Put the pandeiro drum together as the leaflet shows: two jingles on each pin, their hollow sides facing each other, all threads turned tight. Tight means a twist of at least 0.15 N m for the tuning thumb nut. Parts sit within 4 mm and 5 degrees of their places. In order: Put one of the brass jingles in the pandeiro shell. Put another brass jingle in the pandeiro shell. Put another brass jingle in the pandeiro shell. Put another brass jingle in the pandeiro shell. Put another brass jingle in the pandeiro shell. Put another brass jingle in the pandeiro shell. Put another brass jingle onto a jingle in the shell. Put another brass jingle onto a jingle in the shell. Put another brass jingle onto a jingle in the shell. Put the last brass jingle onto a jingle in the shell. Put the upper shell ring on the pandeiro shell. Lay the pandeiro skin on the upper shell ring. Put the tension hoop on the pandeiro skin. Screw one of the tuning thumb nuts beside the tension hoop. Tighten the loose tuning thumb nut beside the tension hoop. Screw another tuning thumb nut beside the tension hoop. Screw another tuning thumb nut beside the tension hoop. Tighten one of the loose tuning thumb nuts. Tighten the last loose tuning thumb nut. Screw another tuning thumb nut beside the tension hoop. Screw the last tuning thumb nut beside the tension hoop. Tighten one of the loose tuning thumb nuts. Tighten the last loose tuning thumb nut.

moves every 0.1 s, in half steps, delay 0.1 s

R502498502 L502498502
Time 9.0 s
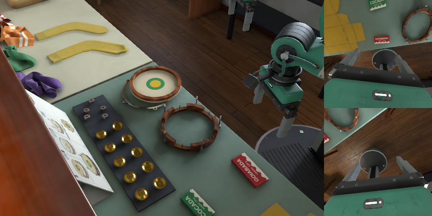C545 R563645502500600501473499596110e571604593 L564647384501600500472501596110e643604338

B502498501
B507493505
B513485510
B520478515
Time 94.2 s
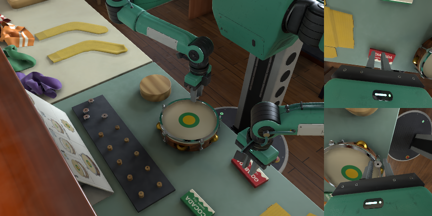C545 R527706467500600500541500591031e457639526 L561701381500600500443500582018e652627372

R500498504498382500500
R500498504500382500500
R500500502500382500500
R500500502500382500500
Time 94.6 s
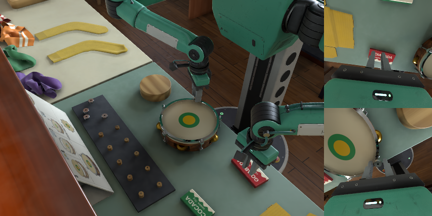C545 R527706468500600500467500594031e456635525 L561701381500600500442500582018e652627372

R500498502498382500500
R500498502498382500500e503476494
R500498502500382500500
R502498502500410500483
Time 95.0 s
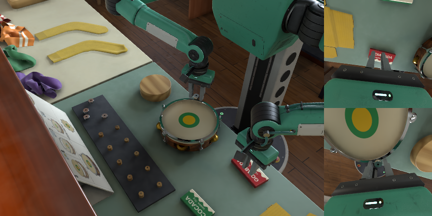C545 R527706467500600500403500524031e457629524 L561701381500600500443500582018e652626372

R500500504500456500500
R500498502500488500500
hold
R500498502500526500500
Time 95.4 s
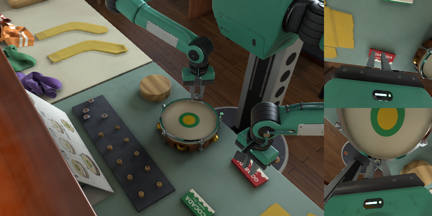C545 R527706467500600500400500493021e457629524 L561701381500600500442500582018e652626372

R500498502500574500490
R500498502500606500500
R500498502500616500500
R500498502500616500500
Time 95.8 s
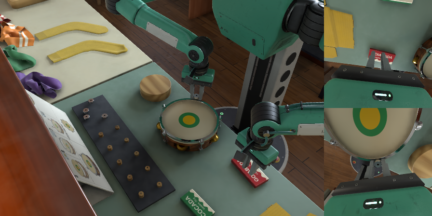C545 R527706467500600500408500539021e457631524 L561701381500600500443500582018e652626372

R500498502500618500500e500516502
R500498502500616500500
R500498502500618500500
R500498502502618500500
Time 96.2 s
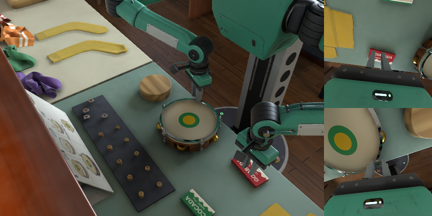C545 R527706467500600500470500595021e456635525 L561701381500600500443500582018e652627372

R500498502502616498500
R500498502500618500500
R500498502500618500500
R500498502500618500500
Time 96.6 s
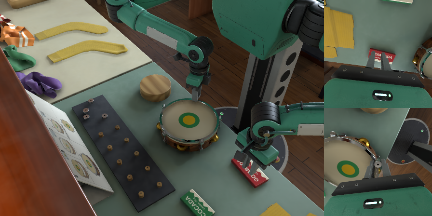C545 R527706467500600500563500578021e457642527 L561701381500600500443500582018e652627372

R500498502500616500500
R500498504500616500500
R500498502500616500500e501522506
R500498502500616498500
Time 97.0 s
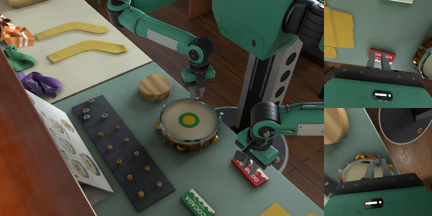C545 R527706467499600500600501502021e457648528 L561701381500600500442500582018e652627372

R500498502500620498500
R500498504500618498500
R502498502500618498500
R502498502500618498500
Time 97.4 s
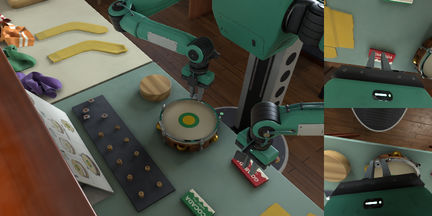C545 R527706468499600500565500424021e458655529 L561701381500600500443500582018e652627372

R502498502500616498500
R500498502500616498500
R500498502500618498500e511532507
R500498504500592500500
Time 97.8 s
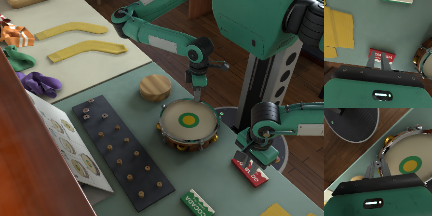C545 R527707467500600500484500401021e460663531 L561701381500600500443500582018e652627372

R502498504500544500500
hold
hold
R500498502500500500510
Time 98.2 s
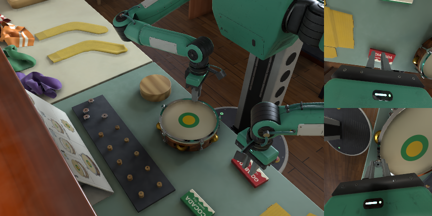C545 R527707467500600500455500411021e461664531 L561701381500600500442500582018e652627372

hold
hold
hold
R500500502500492500500
